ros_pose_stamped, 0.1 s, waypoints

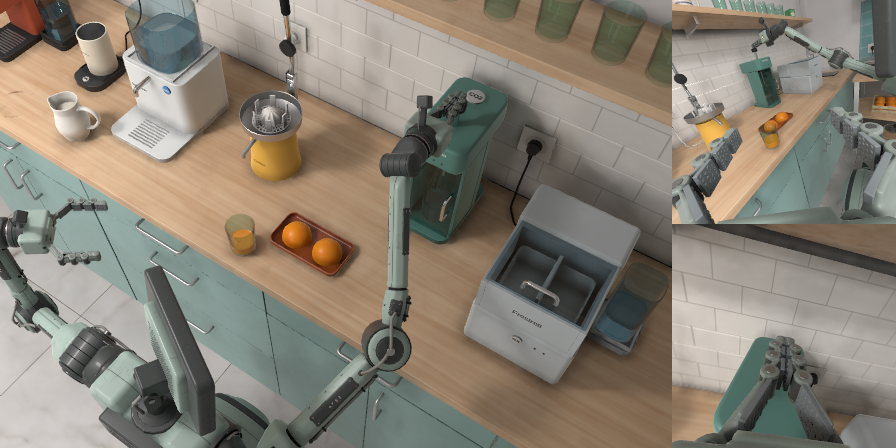R 860 -184 421, 99 1 -12, 1 -100 0, 0. L 274 316 244, 62 -78 -7, -78 -62 -2, 116. Camera -139 -551 1416, 48 33 -81, 56 -83 0
right_pose: {position: {x: 0.8605, y: -0.1835, z: 0.4206}, orientation: {x: -0.749, y: -0.005, z: -0.663, w: 0.005}}
right_gripper: {position: 0.0000}
left_pose: {position: {x: 0.2742, y: 0.3162, z: 0.2445}, orientation: {x: 0.656, y: -0.322, z: 0.617, w: 0.291}}
left_gripper: {position: 0.1160}

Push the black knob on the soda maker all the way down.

right_pose: {position: {x: 0.8605, y: -0.1836, z: 0.3906}, orientation: {x: -0.762, y: -0.004, z: -0.647, w: 0.006}}
right_gripper: {position: 0.0008}
left_pose: {position: {x: 0.2747, y: 0.3162, z: 0.2443}, orientation: {x: 0.657, y: -0.321, z: 0.617, w: 0.291}}
